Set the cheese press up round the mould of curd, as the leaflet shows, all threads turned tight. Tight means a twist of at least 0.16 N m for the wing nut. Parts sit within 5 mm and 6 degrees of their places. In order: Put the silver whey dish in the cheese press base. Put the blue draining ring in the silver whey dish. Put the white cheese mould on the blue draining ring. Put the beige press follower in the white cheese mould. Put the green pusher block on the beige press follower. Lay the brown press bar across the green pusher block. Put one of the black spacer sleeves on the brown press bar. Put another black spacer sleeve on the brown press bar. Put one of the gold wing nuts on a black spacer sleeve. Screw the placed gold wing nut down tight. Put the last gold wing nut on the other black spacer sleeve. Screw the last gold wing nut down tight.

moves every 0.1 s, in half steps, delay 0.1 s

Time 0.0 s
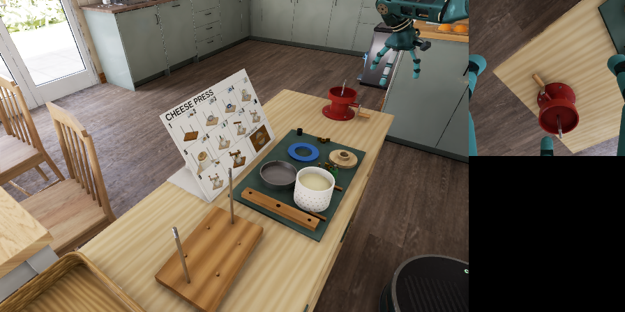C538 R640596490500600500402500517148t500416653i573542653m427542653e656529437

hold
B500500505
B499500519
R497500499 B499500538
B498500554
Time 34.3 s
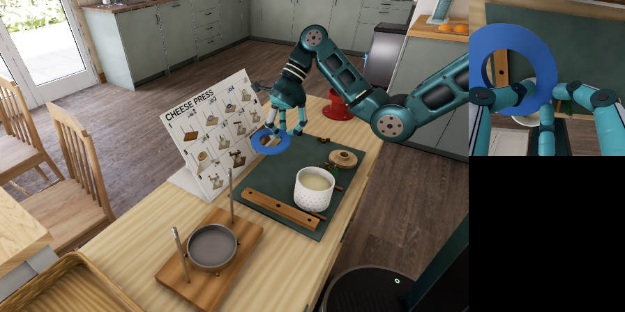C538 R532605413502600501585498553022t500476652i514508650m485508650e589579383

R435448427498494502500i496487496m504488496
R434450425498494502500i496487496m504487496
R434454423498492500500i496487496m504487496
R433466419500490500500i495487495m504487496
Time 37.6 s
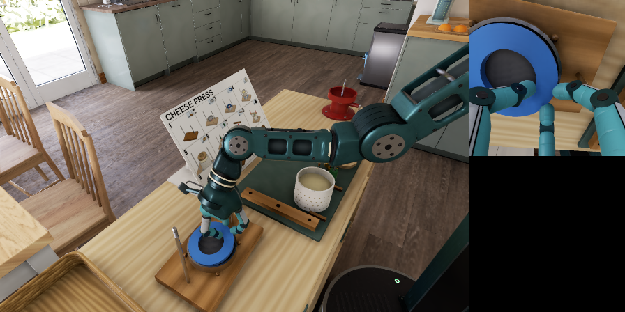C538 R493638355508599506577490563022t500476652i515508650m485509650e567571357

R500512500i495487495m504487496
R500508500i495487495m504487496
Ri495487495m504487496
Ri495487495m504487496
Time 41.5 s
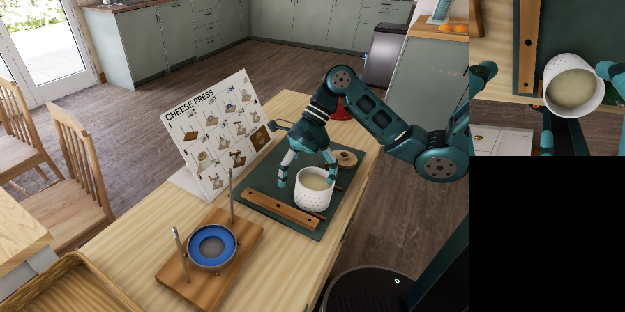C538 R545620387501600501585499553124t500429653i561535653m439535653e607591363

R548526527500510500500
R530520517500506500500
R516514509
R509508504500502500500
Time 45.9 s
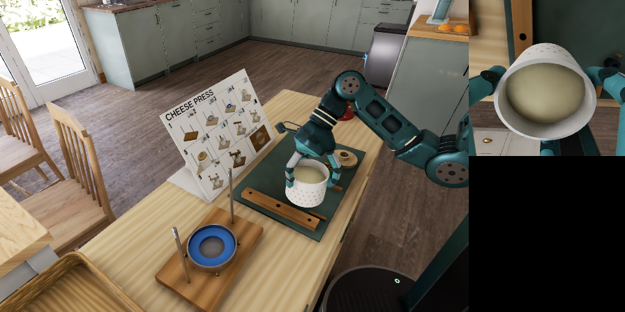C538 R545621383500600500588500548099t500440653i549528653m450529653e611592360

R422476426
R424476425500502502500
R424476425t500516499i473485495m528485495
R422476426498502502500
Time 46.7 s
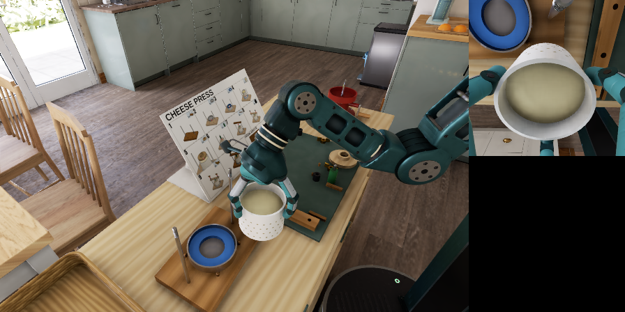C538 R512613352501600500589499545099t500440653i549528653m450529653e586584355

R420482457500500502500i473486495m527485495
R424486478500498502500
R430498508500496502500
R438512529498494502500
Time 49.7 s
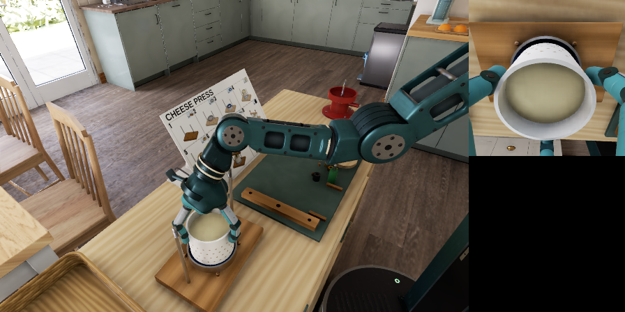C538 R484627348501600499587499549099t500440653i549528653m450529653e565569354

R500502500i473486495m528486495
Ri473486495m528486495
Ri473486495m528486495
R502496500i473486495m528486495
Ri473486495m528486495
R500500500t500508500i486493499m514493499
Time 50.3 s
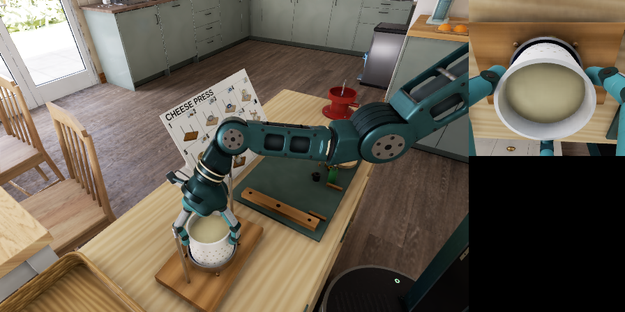C538 R484628348501600499587499549099t500440653i549528653m450529653e565569354

Rt500499500i500500501m500500501
Ri501500500m499500500
Rt500499500i501501500m499501500
Rt500498500i501501500m499501500
Rt500497500i502501500m498501500
Rt500493500i508504500m493504500
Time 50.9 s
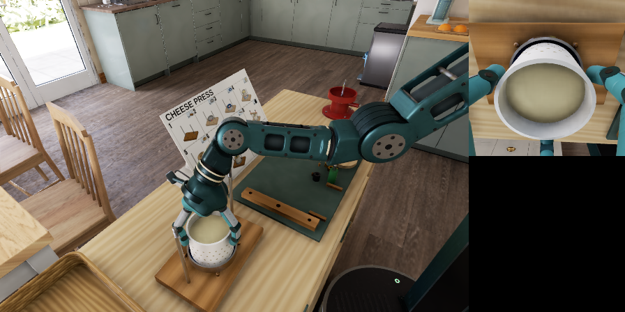C538 R484628347501600499587500549104t500438653i551530653m448530653e565569354

Ri508505500m492504500
R502500500
Ri503502499
hold
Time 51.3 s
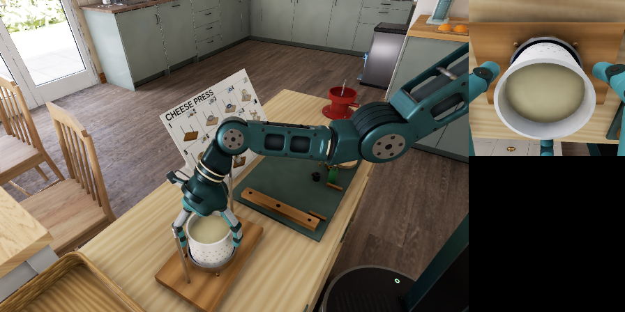C538 R484628347501600499587500549120t500431653i559534653m441534653e565569354

hold
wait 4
R498502500
hold
hold
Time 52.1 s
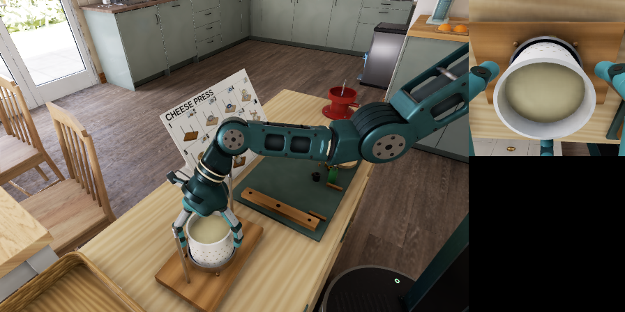C538 R484628347501600499587500549122t500431653i560535652m440535653e565569354

hold
R500472500t500507499i495497500m503498499
R500444500t500513499i490494500m508495499
R502422502t500512500i489494501m509495500
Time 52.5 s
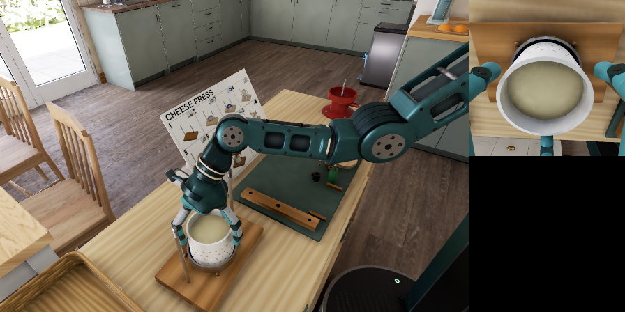C538 R484625348501600499587500549115t500435652i557533652m442533653e565569354

R506416509i489494500m511494500
R512416528500498500500t500503500i490494500m511494500
R522422549500496500500t500503500i490494500m510494500
R538432566500496500500t500505500i490494500m510494500
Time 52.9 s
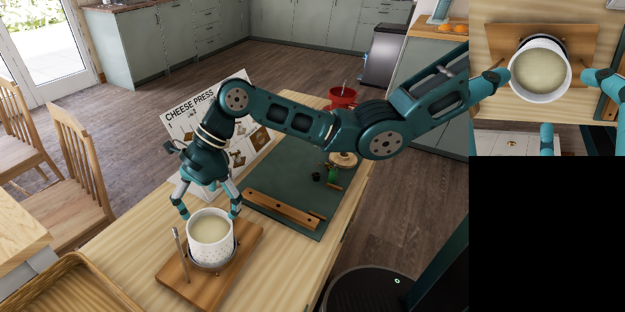C538 R486608351500600499587500549089t500445652i544525652m455526652e564568355

R554438575t500507500i490494500m510494500
R568446576500502500500t500510500i496497500m509495500
R578456572500506500500t500512500i495497500m504497500
R583474569500508498500t500508500i499499500m501500500
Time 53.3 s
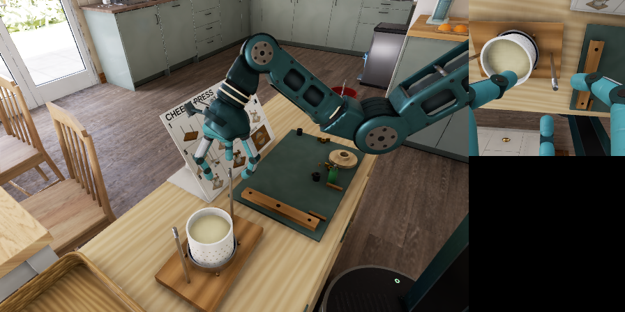C538 R497595367499600499587501550067t500454653i535520653m466520653e568571363

R587492568500510498500t500505499i489494498m509495498
R589512568500512498500t500502500i498499500m502499500
R589528568500512498500t500505499i495497499m505497499
R589538566500510498500t500514497i487493495m513493495
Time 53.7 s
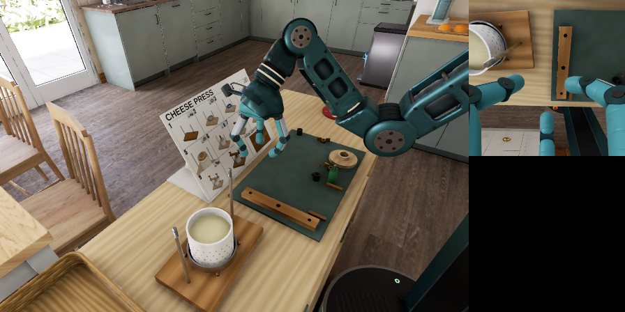C538 R513594379499600499590502544054t500461652i528516652m471517652e578578369

R586542564502510498500t500501500i503501500m498501500
R586544563502512498500m494503502
R586544563502512498500t500494502i509505503
R586544563500512498500
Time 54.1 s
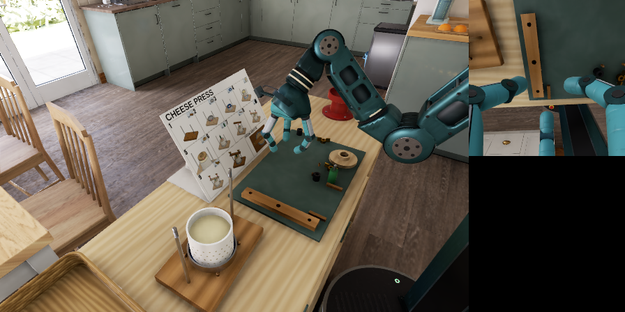C538 R534603394499600499594501535052t500465652i529517652m471517652e593585372

R584544563500512498500
R584544563502512498500
R584546563502512500500
R584546563500512500500
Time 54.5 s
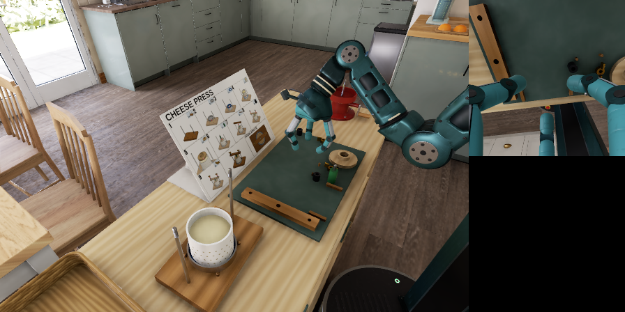C538 R552613408500600500596500527056t500464652i531518653m469518653e606589371

R584544563500512500500
R584544563502512498500
R584546563502512498500
R584548563502512498500
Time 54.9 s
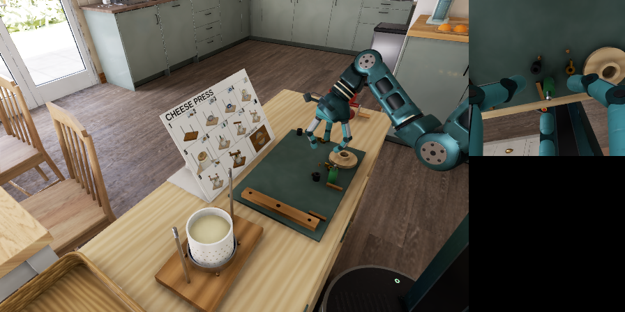C538 R570622421500600499598501518056t500464653i531518653m469518653e614590370

R583546561502512500500
R577544558502510500500
R565542550502510500500
R548534537500508498500
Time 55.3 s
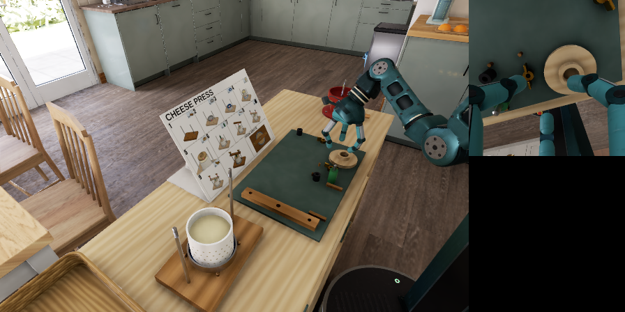C538 R587632434499600500599501510056t500464652i531518653m469518653e619590373

R533526524
R519516515502502500500
R510508508502502500500
hold
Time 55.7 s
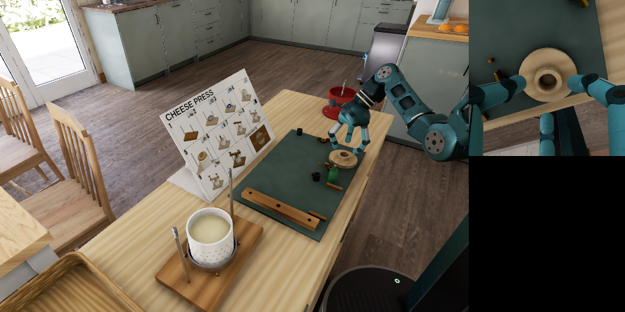C538 R593637438499600500600501507056t500464653i531518653m469518653e621590375

R500500500
hold
hold
R500522500
R500542498
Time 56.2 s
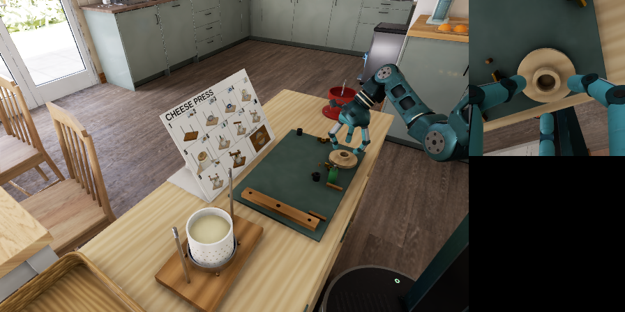C538 R593637439500600500600500507056t500464652i531518653m469518653e621590375

R500544498
R500534500
R500524500
R500514500
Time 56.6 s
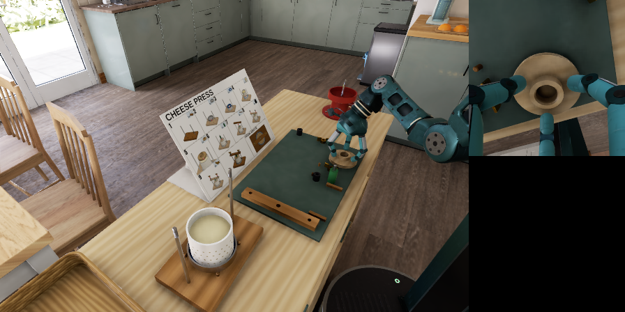C538 R593646438500600500600500507056t500464653i531518653m469518653e621590375

hold
hold
Rt500503500i498499500m503498500
Rt500508500i493496500m507496500
Rt500504500i498499500m502499500
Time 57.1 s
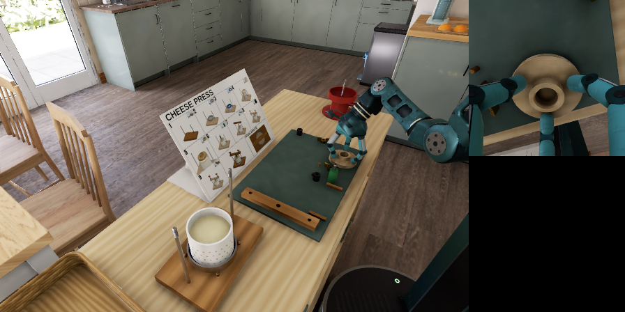C538 R593647438500600500600500507055t500464652i531518652m469518653e621590375

Rt500505499i493496498m507496498
Rt500511496i485492494m515492494
Rt500516494i479488491m521488491
Rt500515494
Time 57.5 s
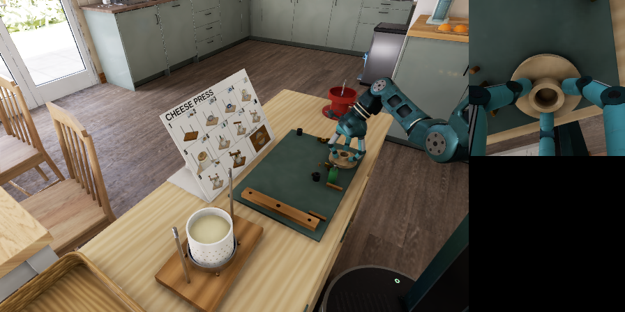C538 R593647439500600500600500507038t500472652i523513651m477514651e621590375

hold
R500498498
R500486498
R500472500
R500462502
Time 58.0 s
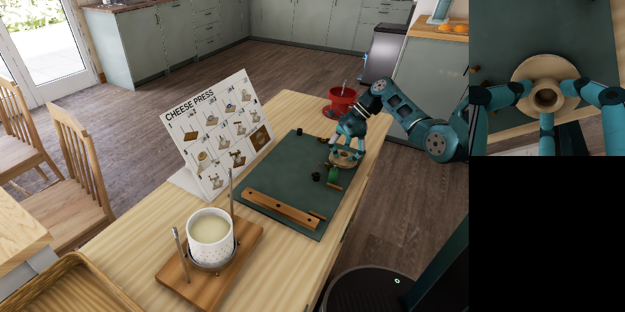C538 R593646438500600500600500507036t500473651i522513651m477513651e621590374

R500460500
R500468500
R500478500
R500488500
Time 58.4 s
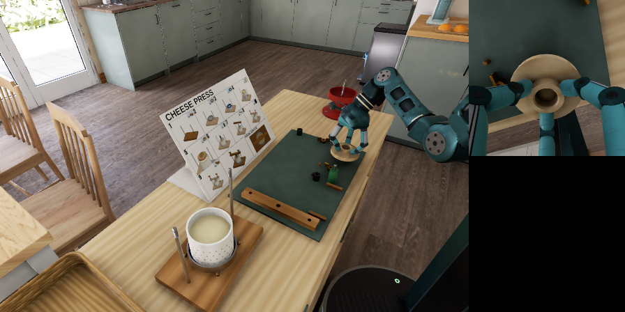C538 R593639438500600500600500507036t500473651i522513651m477513651e621590375

hold
hold
hold
R483482487
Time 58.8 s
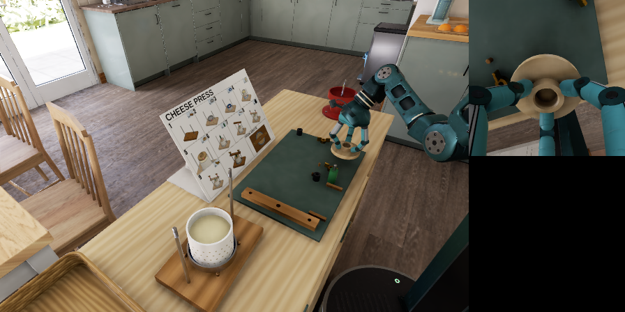C538 R593637438500600500600500507036t500473651i522513651m477513651e621590375

R466462472500498500500
R448446453500496500500
R435444441500494500500
R425450431500492500500
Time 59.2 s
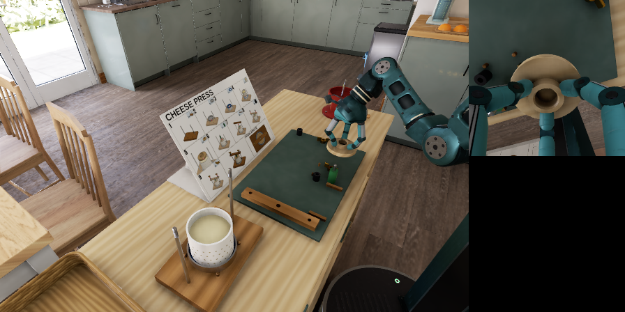C538 R587630433500600500600500508036t500473651i522513651m477513651e619590373

R422458428498492500500
R421468422498494500500
R421474420498494500500
R421480418498494502500
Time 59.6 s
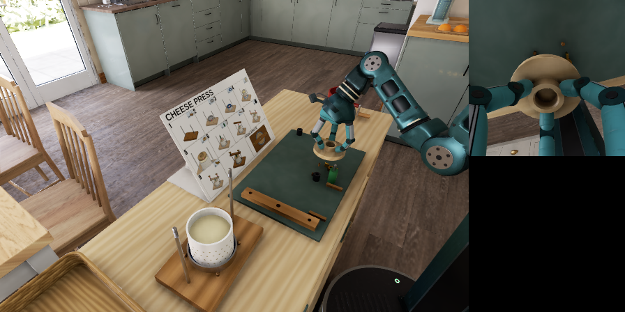C538 R569621416501600500599499514036t500473651i522513651m477513651e616591367

R421482418500494502500
R421482418500492500500
R419482418498492500500
R419482418498494502500
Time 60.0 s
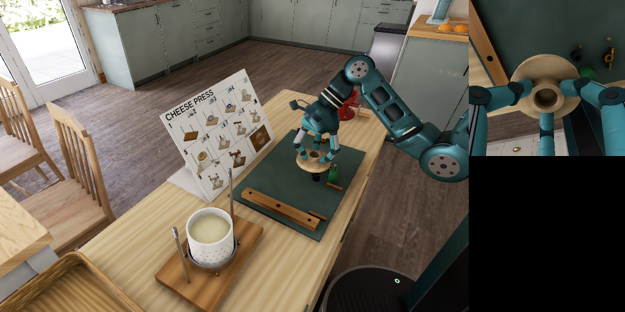C538 R552617399501600500598499519036t500473651i522513651m477513651e612591364

R421482418498494502500
R421482418498494502500m516489493
R419484418498494500500m516489493
R419484418500494500500m516489492
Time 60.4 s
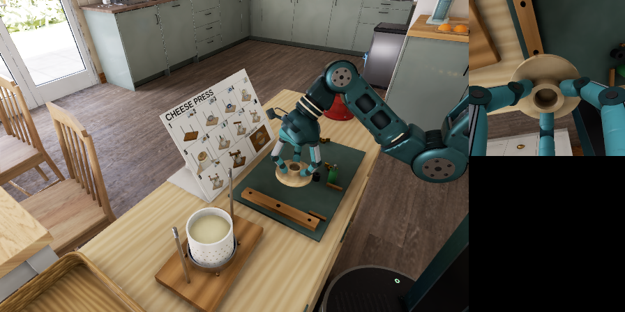C538 R535613381500600500597500523036t500473651i522513651m477513651e604590362

R419482418500492502500m516489492
R421484420498492502500m516489492
R419484420498494500500m516489492
R417484421500494500500i484490493m516489492
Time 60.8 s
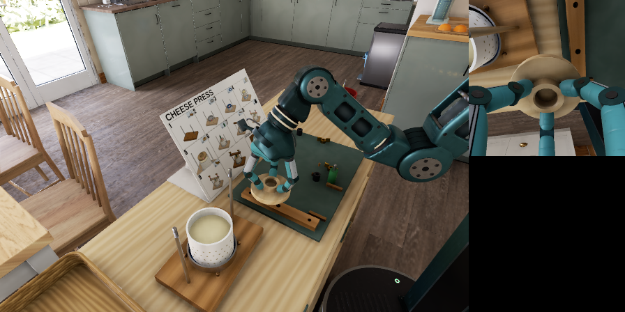C538 R518610364500600500596500528036t500473651i522513651m477513651e592586359

R415486423500492502500i484490493m516489492
R411494432498492502500m516489492
R412500446498492502500m516489492
R417512470500492502500i484490492m516489492
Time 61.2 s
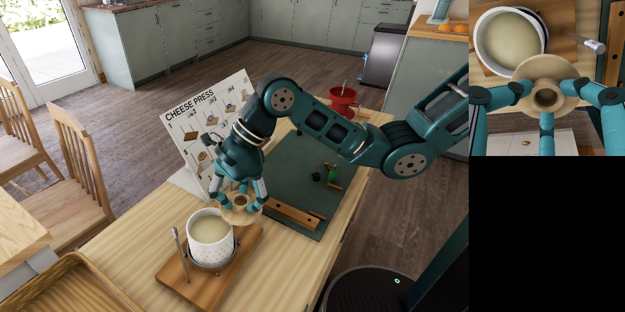C538 R499608349501600500594500533036t500473651i522513651m477513651e577579354

R427524492500490502500i484490492m516489492
R446528505498492502500i484490492m516488492
R464526511498494502500i484490492m516488492
R478518513i484490492m516488492
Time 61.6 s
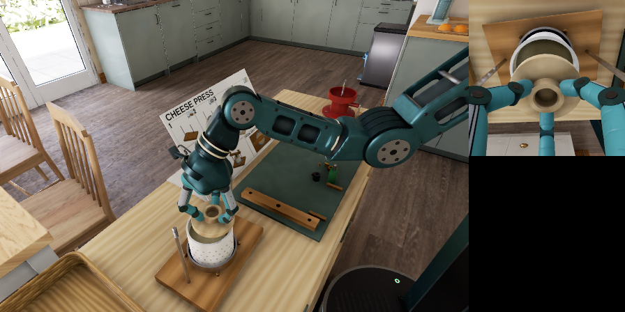C538 R486613346501600500592500539036t500473651i522513651m477513651e567571352

R487510509i484490492m516488492
Ri484490492m516488492
R500500502500498502500i484490492m516488491
Ri484490492m516488491
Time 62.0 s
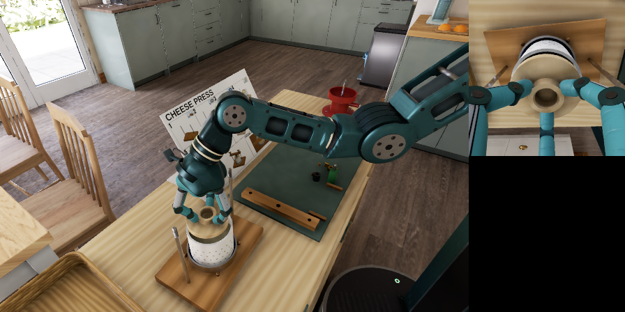C538 R483615348500600499592500540036t500473651i522513651m477513651e564569353

R500500500i484490492m516488492
Ri484490492m516488492
R500500500i484490492m516488492
Ri484489492m516488492
R502508500500500498500i484489492m516488492
R504516497i484489492m516488492
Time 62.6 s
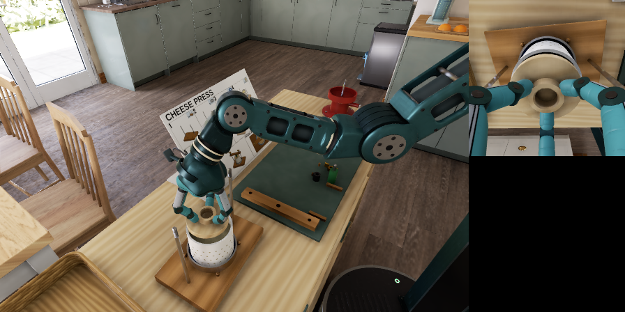C538 R483615348499600500591501541036t500473651i522513651m478513651e565569353

R502520498502502498500i484489492m516488492
R500520500i484489492m516488492
R500524500500500500500i484489492m516488492
R500526500i484489492m516488492
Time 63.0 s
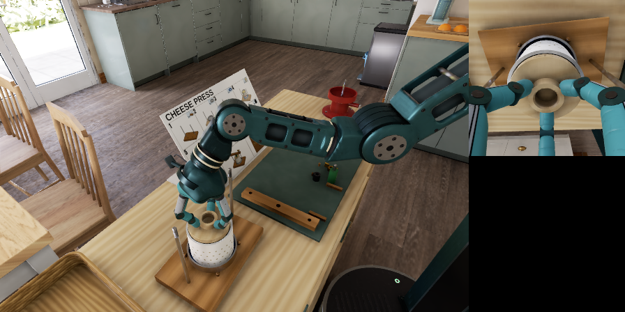C538 R484619347501600500592499540036t500473651i522513651m478513651e565569353

R502522500t500513495i484489492m516488492
R500514500i484489492m516488492
R502508500i484489492m516488492
Ri484489492m516488492
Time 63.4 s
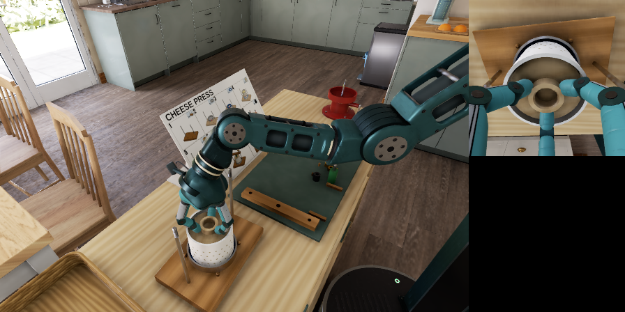C538 R484623347501600500592499540036t500473651i522513651m478513651e565569353

R500500500i484489492m516488492
Ri484489492m516488492
Rt500510496i488492494m512491494
Rt500503499i496497498m504497498
Rt500499500i501500500m499500500
Rt500499500
Rt500498500i501501500m499501500
Rt500498500i502501500m498501500
Rt500497500i503501500m498501500
Rt500498500i503502500m497501500
Rt500498500i503502500m497502500
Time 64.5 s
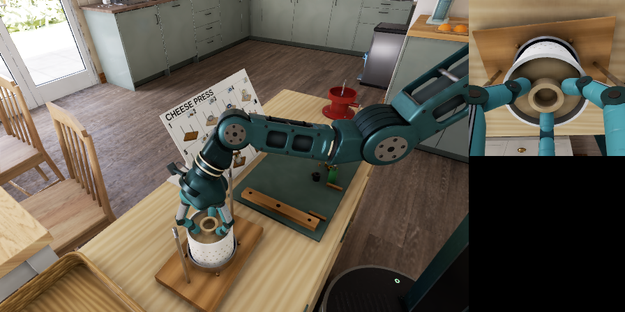C538 R484624347501600500592500540043t500469652i525515651m474515651e565570353

Rt500498501i503502501m497502501
hold
hold
R500474500t500501500i499499500m501499500
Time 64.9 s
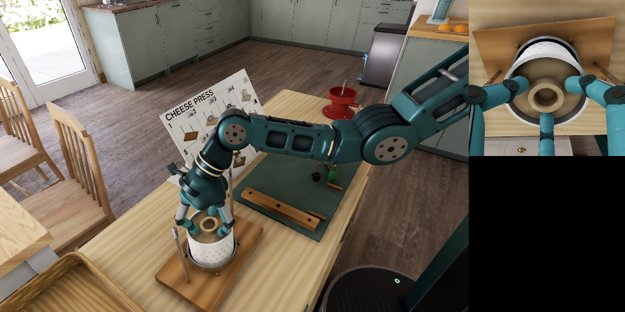C538 R484624347501600500592500540050t500466652i529517652m471517652e565570353

R500450500t500508498i491495497m510494497
R506436499t500514495i483490493m517490493
R520440496500504500500t500500501i501500501m499500501
R542448496500506498500
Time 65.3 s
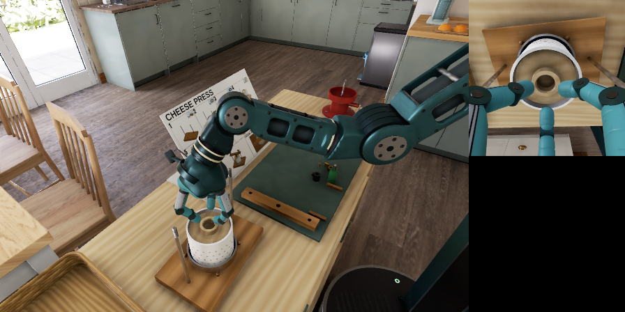C538 R484613347500600500592500540027t500476649i518510648m482510648e565569353

R563462498500510498500
R580480511500510498500
R589496527500508500500t500499500
R593508549502506500500
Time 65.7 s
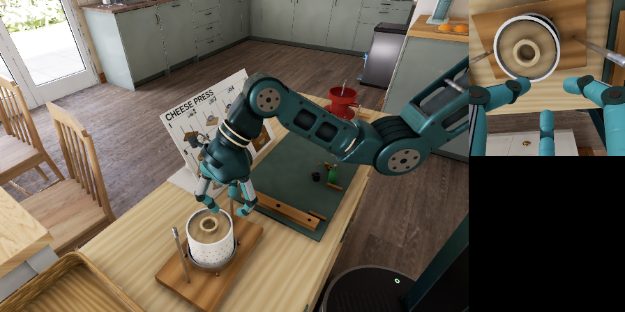C538 R498607348500600499594500534045t500469653i527515652m473515653e573576353

R592516563502506498500
R589522570
R585524571500502498500
R584524573500502498500
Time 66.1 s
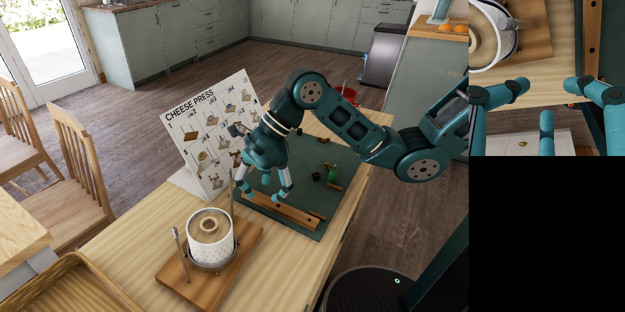C538 R517610361500600500595500531046t500469653i527516652m473516653e588585357

R584524573
R583524571500502500500
R583524571500504500500
R584524573
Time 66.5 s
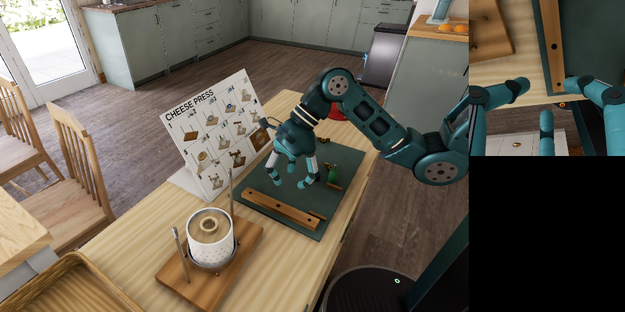C538 R535615376500600499596501529046t500469653i527516652m473516653e603590360

R584524573502502498500
R583524571502502498500
R581524572500504500500
R581526572
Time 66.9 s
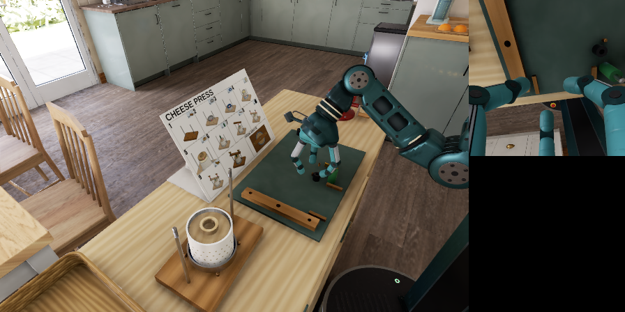C538 R553620391500600499596500527046t500469653i527516652m473516653e614592360

R581528570502502498500
R576528564502502498500
R566528556
R547524542502502500500
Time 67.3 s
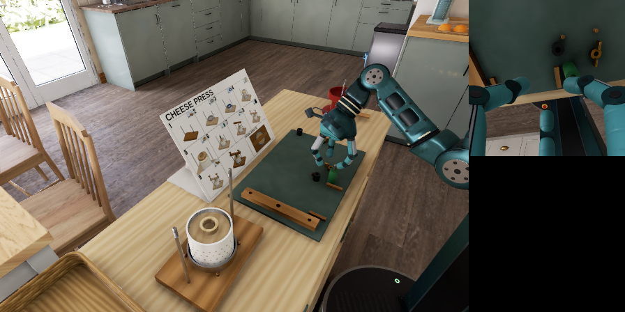C538 R569626406499600499597501525046t500469653i527516652m473516653e619593359

R532518528502502498500
R520512517
R510508508
R503504504
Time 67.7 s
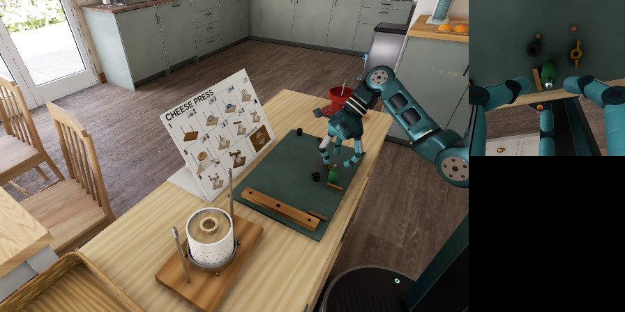C538 R575629411500600500597500525046t500469653i527516652m473516653e620593360

hold
hold
hold
R500518500
R500538500498502502500
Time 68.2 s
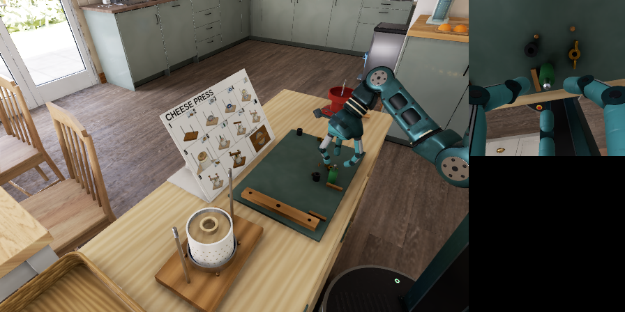C538 R576629411500600500597500524046t500469653i527516652m473516653e620593360

R502550498
R500548500500500500500
R500538500
R500526500
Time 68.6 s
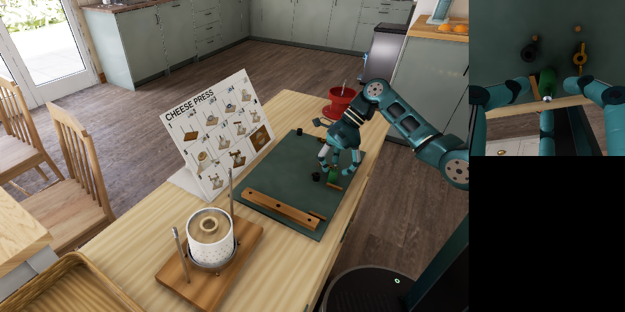C538 R576638411500600499597500524046t500469653i527516652m473516653e621593358

R500518500
R500512500
hold
hold
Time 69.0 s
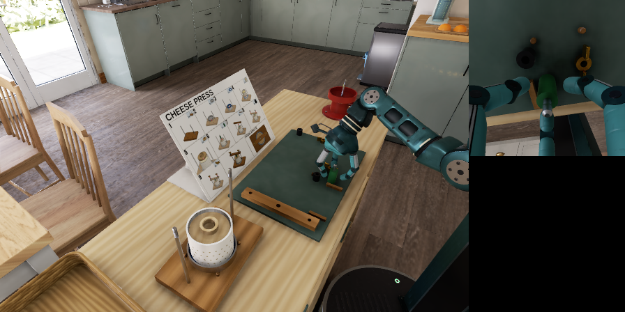C538 R576643411500600499597500524046t500469653i527516652m473516653e622593357

hold
Rt500506500i495497500m505497500
Rt500512500i490494500m510494500
Rt500513500i489494500m511494500
Rt500503499i497498499m503499499
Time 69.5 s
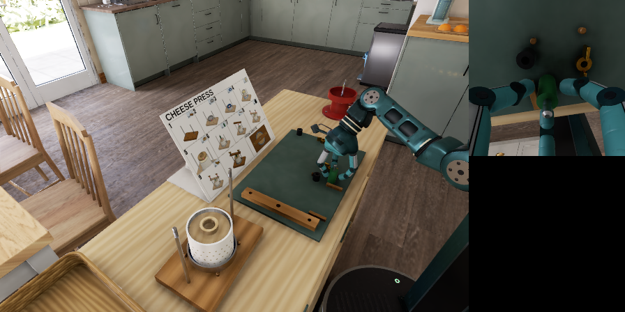C538 R576643411500600500597500524031t500477653i521512653m479512653e622593357

Rt500506498i493496497m507496497
Rt500510496i488493494m512493494
Rt500515494i483490491m517490491
Rt500513494i484491492m516491492
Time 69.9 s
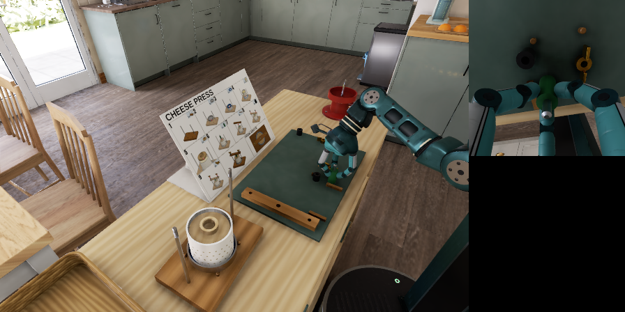C538 R576643411500600500597500524020t500482652i516509651m484509651e622593357

R500492500
R500480500
R500468500
R500460500
